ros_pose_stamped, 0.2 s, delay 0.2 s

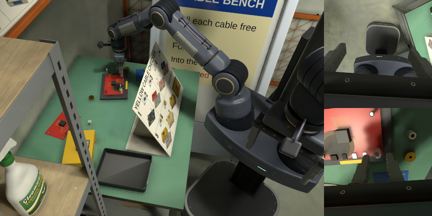R 123 -753 70, 0 0 -100, -70 -72 0, 28. L 437 91 510, 0 0 -100, 0 -100 0, 110. Base. Camera 828 98 987, -52 -42 -74, -66 75 4
right_pose: {position: {x: 0.1233, y: -0.7526, z: 0.0697}, orientation: {x: 0.926, y: -0.377, z: -0.001, w: 0.001}}
right_gripper: {position: 0.0277}
left_pose: {position: {x: 0.4369, y: 0.0906, z: 0.5100}, orientation: {x: -1.000, y: 0.000, z: 0.001, w: 0.001}}
left_gripper: {position: 0.1100}
base: {forward: 0.0000, left: 0.0000, turn_left: 0.000}

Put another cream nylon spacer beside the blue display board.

right_pose: {position: {x: 0.1242, y: -0.7509, z: 0.0579}, orientation: {x: 0.926, y: -0.377, z: -0.001, w: 0.000}}
left_pose: {position: {x: 0.4366, y: 0.0905, z: 0.5101}, orientation: {x: -1.000, y: 0.000, z: 0.001, w: 0.001}}
base: {forward: -0.0001, left: -0.0001, turn_left: 0.000}
